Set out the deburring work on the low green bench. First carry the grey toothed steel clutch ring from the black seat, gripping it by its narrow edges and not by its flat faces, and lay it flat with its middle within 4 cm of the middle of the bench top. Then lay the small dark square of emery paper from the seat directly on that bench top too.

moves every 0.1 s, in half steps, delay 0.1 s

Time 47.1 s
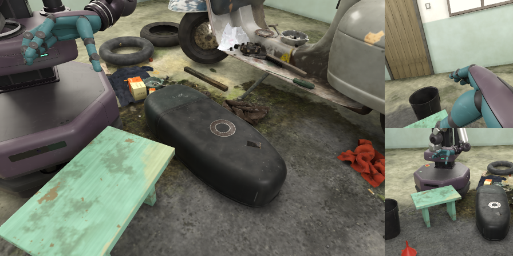C540 R438553367510553416415462465096t515488623i521606624m504606625r487607622l472604602e418460433

hold
Rm500498500
Ri498500500m500481499r500489501l500498501
Ri496500500m500456485r500458494l502476507
Ri495500500m502445462r502437467l506446496
Rm502459456r503450448l507439468
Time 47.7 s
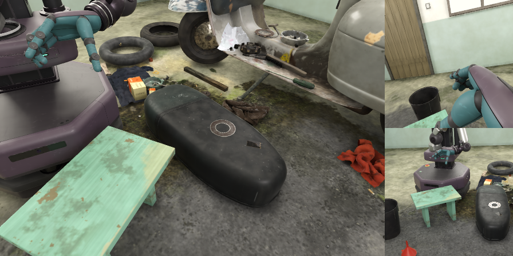C540 R438553367510553416415462465080t515488623i517606624m504561609r488562613l474576609e418460433

Ri498500500m502483469r502477457l505462455
Rl501489465
Rm500499494l500500486
Rt500501500i500499500m500500496r500501495l500501494
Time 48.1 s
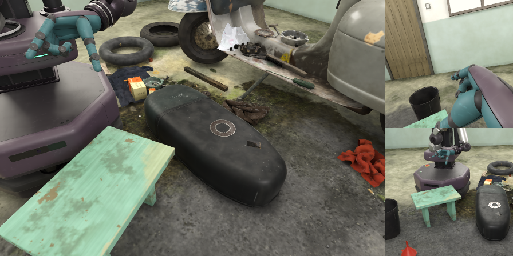C540 R438553367510553416415462465072t515488623i515605624m506544577r490539570l478538563e418460433

R505502504499496502500t500512501i500489501
R513508510499490504500t500514501i500488501
R526516517498482510500t500513499i500485495
R535524525497474514500t500511493i500486488
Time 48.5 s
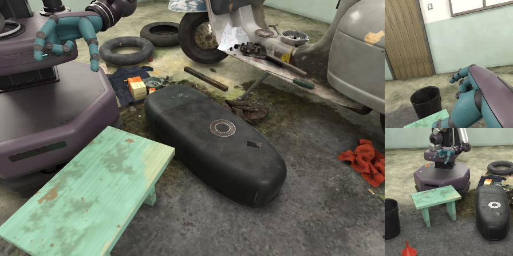C540 R440554368513553416417460462051t515502624i516591624m506544575r490540566l478539560e420461434

R544530530496466516500t500513485i500487483
R552536536495460517500t501511485i501490488
R556538537494456519500t501511489
R560540539494454521500t501506495
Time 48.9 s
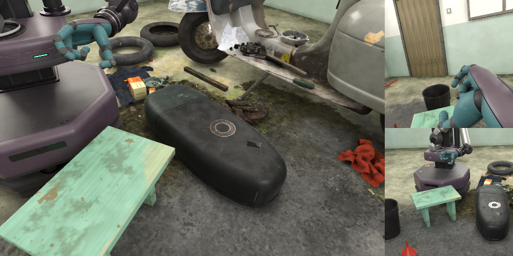C540 R449559374524553419431451447028t516517608i516576608m506544575r490540566l478539560e424466439

R560540539494454521500t500505498i500498499m500500499l501500499
R559538541496456522500t500508498i501493498m500500497r500500498l501500498e520538540
R559538541496456522500t500502499i501496499m500500499r500500499l500500499
R561538542496454522500t501508498i502490497m500500498r500500497l500501498
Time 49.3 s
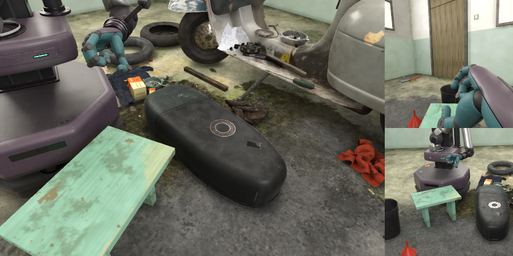C540 R459566380537554425452442434018t516524606i517570606m506544573r490540565l479539559e428472445

R562538540494454521500t500498500i500499500m500500501r500500501l500500501
R562538540494454521500t500496501i499504502m500500502
R560538539494454521500m500500502
R560538539494454521500
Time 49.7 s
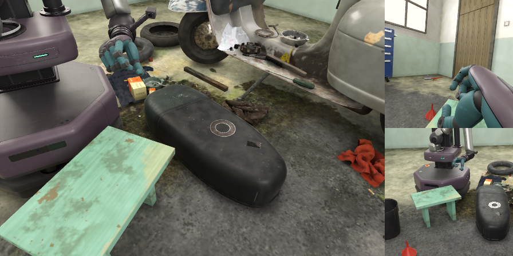C540 R470572387549557434477435428021t517522606i517571607m506544574r490540566l479539560e431478450

R560538539496454522500
R562538540496456522500e510528523
R562538538496456522500
R562538538494456521500
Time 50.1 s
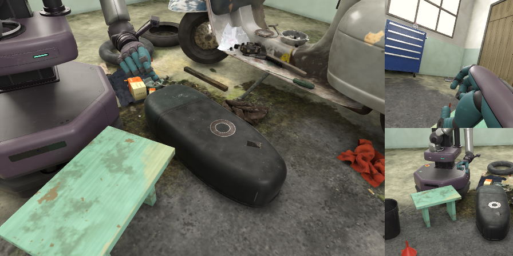C540 R480579394556562445504432427022t517521606i517572608m506544574r490540566l479539560e433482453

R561538537494454521500
R561538537494454521500
R561538537496454522500
R562540538496454522500
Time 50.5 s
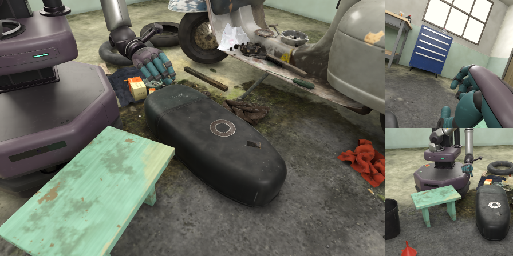C540 R490585400561567458530431434022t517521606i517572608m506544574r490540566l479539560e435486455

R562540538496454520500
R561540537494454519500
R561540537494456521500e517524496
R561542537496456522500e517522494
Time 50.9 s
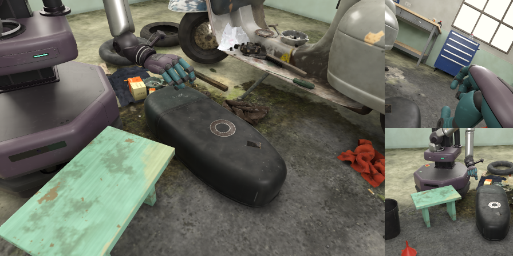C540 R501592407561573471553435446022t517521606i517572608m506544574r490540566l479539560e438489454

R561544535496456522500
R562544533496454522500
R560546533494454521500
R560548533494454521500
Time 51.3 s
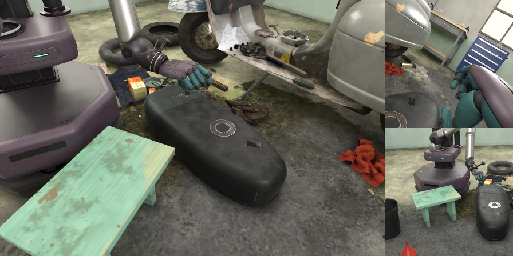C540 R511600413557580484572441464022t517521606i517572608m506544574r490540566l479539560e441493452

R559550530494454521500
R558554527496454522500
R553554523496458520500
R546552519497460518500
